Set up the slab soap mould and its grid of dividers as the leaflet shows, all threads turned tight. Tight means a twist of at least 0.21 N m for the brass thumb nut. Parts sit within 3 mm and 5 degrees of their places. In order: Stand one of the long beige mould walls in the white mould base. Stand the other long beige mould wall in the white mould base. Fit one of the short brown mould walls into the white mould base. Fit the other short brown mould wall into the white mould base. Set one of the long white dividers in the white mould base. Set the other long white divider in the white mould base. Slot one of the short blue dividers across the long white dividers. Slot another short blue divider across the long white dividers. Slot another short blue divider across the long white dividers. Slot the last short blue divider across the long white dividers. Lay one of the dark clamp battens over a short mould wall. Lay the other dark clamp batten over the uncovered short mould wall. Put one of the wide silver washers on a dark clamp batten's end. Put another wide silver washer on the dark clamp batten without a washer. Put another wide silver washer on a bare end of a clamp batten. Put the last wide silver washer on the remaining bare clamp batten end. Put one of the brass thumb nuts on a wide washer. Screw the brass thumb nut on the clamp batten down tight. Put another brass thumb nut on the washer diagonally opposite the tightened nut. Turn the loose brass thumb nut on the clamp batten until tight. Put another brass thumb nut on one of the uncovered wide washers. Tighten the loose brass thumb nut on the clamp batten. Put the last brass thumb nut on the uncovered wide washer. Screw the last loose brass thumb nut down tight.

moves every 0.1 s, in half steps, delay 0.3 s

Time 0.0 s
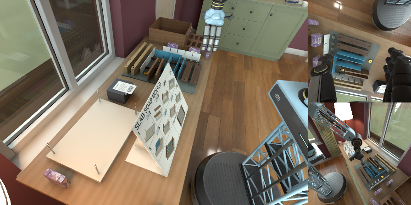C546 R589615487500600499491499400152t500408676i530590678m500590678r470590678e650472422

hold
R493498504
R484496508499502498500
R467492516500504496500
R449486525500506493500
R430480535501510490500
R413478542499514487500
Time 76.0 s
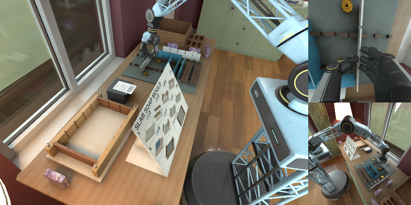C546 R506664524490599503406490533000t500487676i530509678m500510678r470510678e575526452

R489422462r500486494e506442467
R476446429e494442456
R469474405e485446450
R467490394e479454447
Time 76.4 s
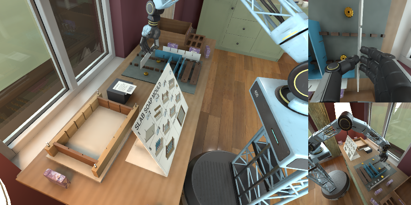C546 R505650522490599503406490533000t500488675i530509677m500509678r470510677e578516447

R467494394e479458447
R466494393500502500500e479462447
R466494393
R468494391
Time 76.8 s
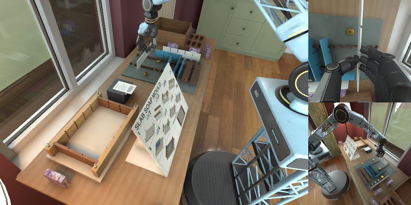C546 R499644502490599503406490533000t500488675i530509677m500509678r470509677e575505436

R469494393
R467494394
R466494393
R466492393500502500500
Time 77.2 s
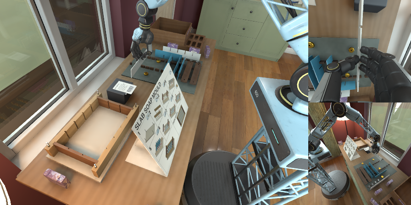C546 R493643480490599504406489534000t500488675i530509677m500509678r470509677e570498424

R466494393
R467494394
R467494394
R468494391497502499500
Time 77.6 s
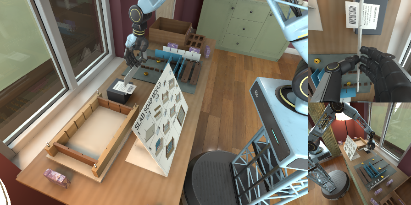C546 R487642460490599504407489534000t500488675i530509677m500509678r470509677e567494415

R468494391
R467494394
R467494394500500500500
R466494393
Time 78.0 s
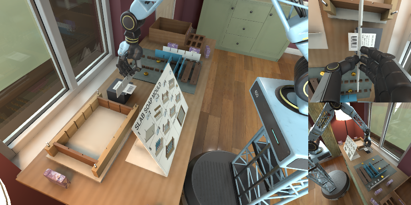C546 R480641435490599504407490536000t500488675i530509677m500509678r470509677e562490399

R466494393
R467494394500502500500
R467494394
R468492391
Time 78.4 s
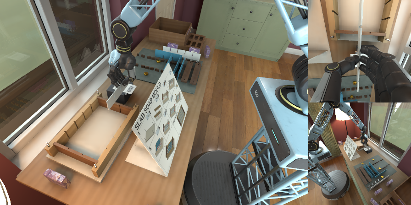C546 R473640413490599504407490536000t500488675i530509677m500509678r470509677e558489386

R469494393
R467494394498500501500
R468498396
R469508400
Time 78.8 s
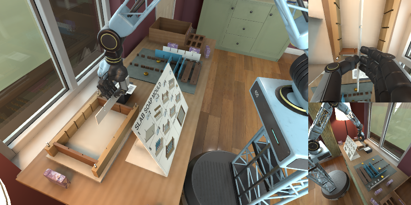C546 R466639390490599504408490537000t500488675i530509677m500509678r470509677e554489372

R475520416501502502500
R485534452
R495534486
R501526502
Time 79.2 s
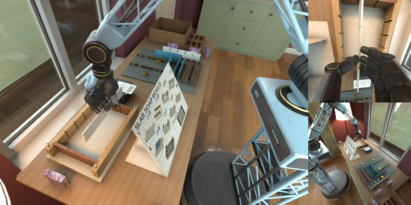C546 R460639371490599504408489537000t500488675i530509677m500509678r470509677e552491364

R501512502
R502504499
hold
hold
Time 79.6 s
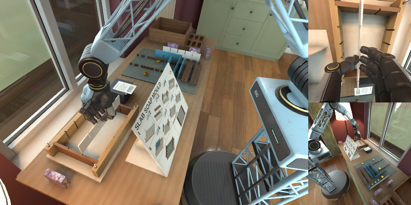C546 R459646365490599504408489538000t500488675i530509677m500509678r470509677e548495359

hold
R498500501
R498502501499500498500
R498506504
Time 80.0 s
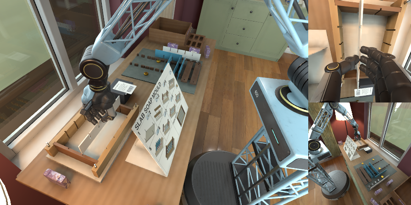C546 R459646365489599504408489538000t500488675i530509677m500509678r470509677e548495360

R499506503
R501506502
R502508499
R500512500
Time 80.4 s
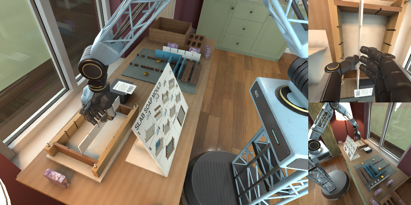C546 R458647366490599504408490538000t500488675i530509677m500509678r470509677e547496360

R500512500
R500510500
R501510502
R501510502m500485493
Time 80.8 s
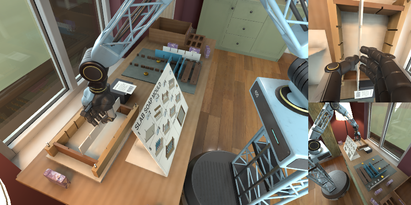C546 R458649365490599504408490538000t500488675i530509677m500509678r470509677e546497360

R500512500
R500512500
R500512500
R500510500
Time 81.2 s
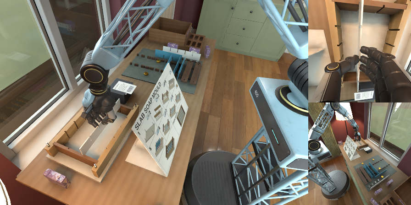C546 R458652366490599504408489538000t500488675i530509677m500509678r470509677e545498360

R500510500
R500512500
R500512500
R500510500
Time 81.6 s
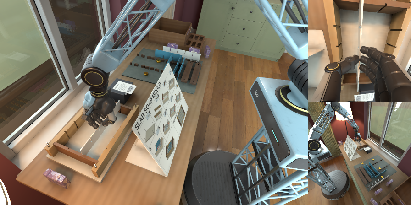C546 R458654365490599504408490538000t500488675i530509677m500509678r470509677e544500360

R500510500
R501512502
R501512502
R500512500
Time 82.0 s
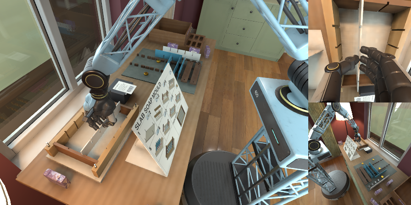C546 R458657365490599504408489538000t500488675i530509677m500509678r470509677e542501360

R502510499
R502510499
R500510500
R500512500
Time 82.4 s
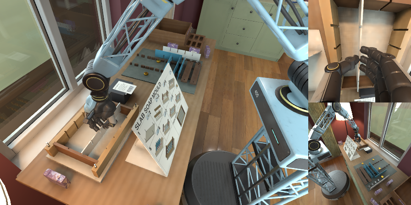C546 R458659366490599504408490538000t500488675i530509677m500509678r470509677e541503360

R500512500
R500510500
R500510500
R500512500
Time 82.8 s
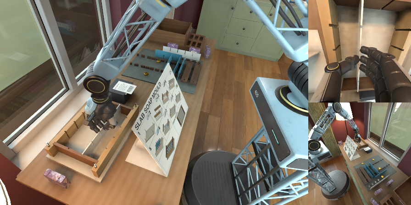C546 R459662365490599504408490538000t500488675i530509677m500509678r470509677e540504360

hold
R500500500
hold
hold
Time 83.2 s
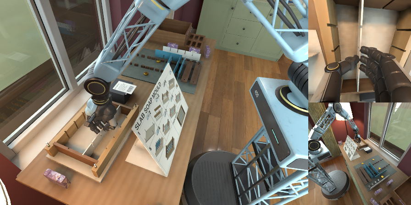C546 R458663366490599504408489538000t500488675i530509677m500509678r470509677e540505360

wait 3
Rt500516493i500492497m500490496r500492497
R501502502t500503499i500499500m500498500r500499500
Rt500499500i500501500m500501500r500501500
R500500500
Rt500500499i500501499m500501499r500501499
R500498500t500499500
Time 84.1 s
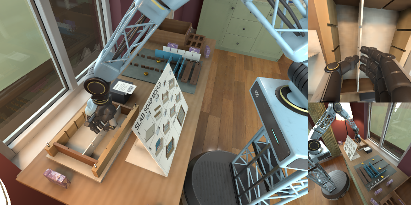C546 R458663366490599504408489538000t500487676i530510678m500510678r470510678e540505360

R501486502t500497500i500503500m500503500r500503500
R502474503
R508460512500502500500t500498499r500502500
R517456525500504500500t500499500m500502500r500501500
R533464555500510500500i500501500r500501500
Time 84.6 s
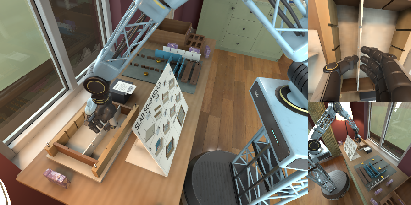C546 R459660366490599504408489538006t500484675i530513677m500513678r470513677e541503360

R546480580499514498500i500501500
R555494593499516498500i500501500m500501500
R558498596500518500500t500499500r500501500
R560500597500518500500
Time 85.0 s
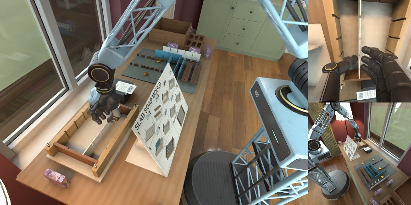C546 R465653376490599504410490543009t500483675i530514678m500515678r470514677e547496365

R559498598500520500500i500501500
R559500598499522498500
R559500595499522498500
R558500596500522500500
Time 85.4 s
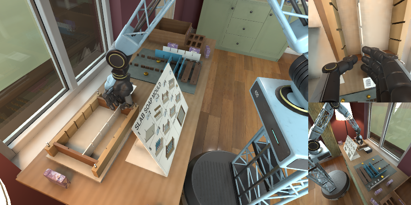C546 R475653394491599505416489553010t500482675i530515678m500515678r470515678e550493372

R559498598502522499500
R560500597502524499500
R558500596500526500500
R558500596500526500500
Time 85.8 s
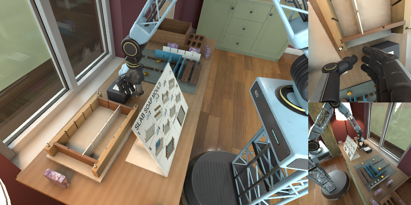C546 R489653417492599506427490568010t500482675i530516678m500515678r470515678e556490385

R559500598499526498500
R559500598501526497500
R559498598502526499500
R559498595500526500500
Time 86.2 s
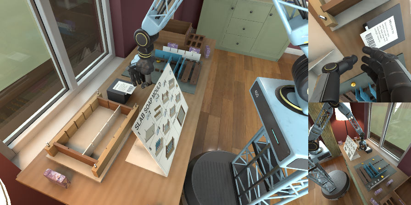C546 R499653434493599507439490579010t500482675i530516678m500515678r470515678e560489392

R560500597500526500500
R559500598500526500500
R558500596500526500500
R558498596502526499500
